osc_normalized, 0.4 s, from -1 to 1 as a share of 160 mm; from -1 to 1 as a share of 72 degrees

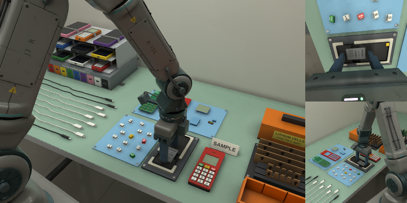R 442 -148 32, -1 0 -100, 99 13 0, 61. Base. Camera -50 -434 588, 67 47 -57, 58 -82 0

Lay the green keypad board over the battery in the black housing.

[0.296, 0.291, 0.097, 0.003, 0.000, 0.304, -0.12, 0.000, 0.000, 0.000]
